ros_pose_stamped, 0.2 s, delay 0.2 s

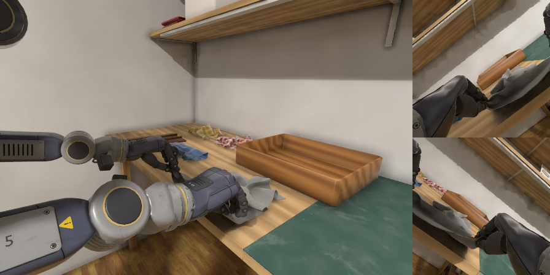R 400 -112 823, 62 8 -78, 77 9 63, 0, tips 15 42 125, 23 50 126, 4 48 125, -13 47 122, -28 49 110. L 401 117 824, 62 -8 -78, -78 9 -63, 0, tips 13 -42 125, 23 -53 126, 5 -48 125, -12 -47 122, -27 -49 110. Base. Camera 143 -398 1070, 56 78 -27, 81 -58 1
right_pose: {position: {x: 0.3996, y: -0.1119, z: 0.8234}, orientation: {x: 0.625, y: 0.706, z: 0.248, w: 0.219}}
right_gripper: {position: 0.0000}
right_thumb: {thumb_x: 0.0150, thumb_y: 0.0418, thumb_z: 0.1250}
right_index: {index_x: 0.0230, index_y: 0.0501, index_z: 0.1257}
right_middle: {middle_x: 0.0043, middle_y: 0.0483, middle_z: 0.1253}
right_ring: {ring_x: -0.0128, ring_y: 0.0472, ring_z: 0.1220}
right_little: {little_x: -0.0276, little_y: 0.0491, little_z: 0.1096}
left_pose: {position: {x: 0.4008, y: 0.1169, z: 0.8241}, orientation: {x: -0.626, y: 0.706, z: -0.250, w: 0.218}}
left_gripper: {position: 0.0000}
left_thumb: {thumb_x: 0.0129, thumb_y: -0.0425, thumb_z: 0.1245}
left_index: {index_x: 0.0229, index_y: -0.0527, index_z: 0.1264}
left_middle: {middle_x: 0.0049, middle_y: -0.0479, middle_z: 0.1249}
left_ring: {ring_x: -0.0121, ring_y: -0.0475, ring_z: 0.1219}
left_little: {little_x: -0.0272, little_y: -0.0492, little_z: 0.1096}
base: {forward: 0.0000, left: 0.0000, turn_left: 0.000}

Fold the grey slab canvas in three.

right_pose: {position: {x: 0.4204, y: -0.1120, z: 0.8751}, orientation: {x: 0.632, y: 0.716, z: 0.222, w: 0.198}}
right_gripper: {position: 0.0003}
right_thumb: {thumb_x: 0.0182, thumb_y: 0.0730, thumb_z: 0.1100}
right_index: {index_x: 0.0188, index_y: 0.0329, index_z: 0.1178}
right_middle: {middle_x: 0.0052, middle_y: 0.0407, middle_z: 0.1205}
right_ring: {ring_x: -0.0128, ring_y: 0.0474, ring_z: 0.1220}
right_little: {little_x: -0.0276, little_y: 0.0493, little_z: 0.1096}
left_pose: {position: {x: 0.4215, y: 0.1175, z: 0.8758}, orientation: {x: -0.633, y: 0.715, z: -0.221, w: 0.196}}
left_thumb: {thumb_x: 0.0185, thumb_y: -0.0723, thumb_z: 0.1103}
left_index: {index_x: 0.0186, index_y: -0.0320, index_z: 0.1173}
left_middle: {middle_x: 0.0050, middle_y: -0.0409, middle_z: 0.1211}
left_ring: {ring_x: -0.0121, ring_y: -0.0474, ring_z: 0.1220}
left_little: {little_x: -0.0271, little_y: -0.0496, little_z: 0.1096}
